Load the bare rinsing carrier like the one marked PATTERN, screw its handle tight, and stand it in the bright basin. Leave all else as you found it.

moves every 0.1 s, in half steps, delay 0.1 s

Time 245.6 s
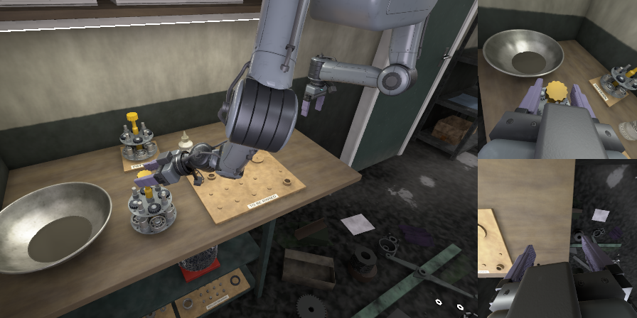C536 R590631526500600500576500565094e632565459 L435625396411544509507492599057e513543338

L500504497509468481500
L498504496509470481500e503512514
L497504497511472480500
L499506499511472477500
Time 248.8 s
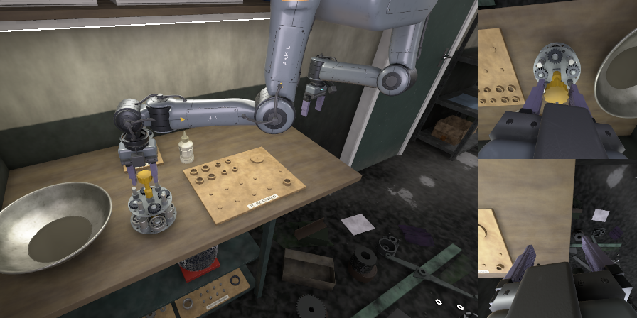C536 R590630526500600500576500565094e632565459 L437631395500600500407500464049e526567396

L500500500500404500500
L500500500500404500500
L499500501500406500500
L499500501500406500460e487500502
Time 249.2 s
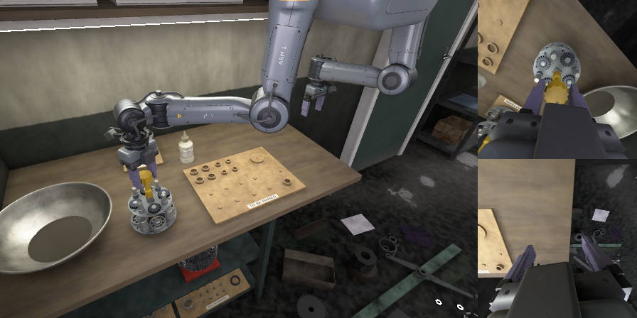C536 R590630526500600500576500565094e632565459 L437631395500600500456500410049e524567397

L500500500500406500460
L501500499499412499460
L500500500500446500500
L499500499500482500460
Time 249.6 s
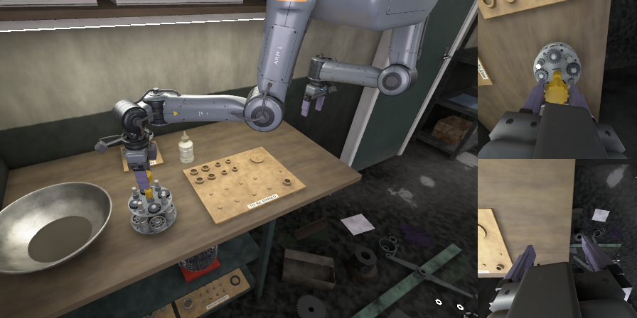C536 R590630526500600500576500565094e632565459 L437631395500600500526500403045e520567398

L500500500500498500490
L500500500500500500490
L500500500500500500490
hold
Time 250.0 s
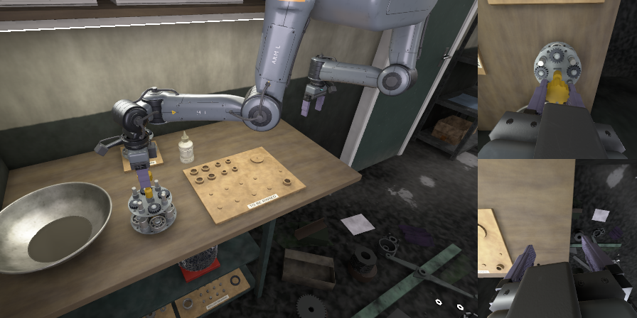C536 R590631526500600500576500565094e632565459 L437630396500600500534500406040e519567398

hold
hold
hold
L500502500500546500500
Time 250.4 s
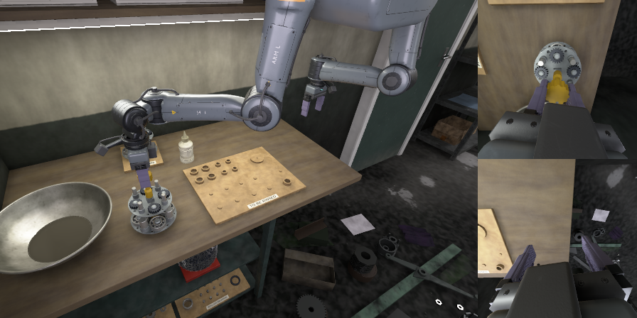C536 R590630526500600500576500565094e632565459 L437630396500600500534500406040e519567398

L500504500500592500500
L501504499500606500500
L500504497500606500500
L500504497499606499500
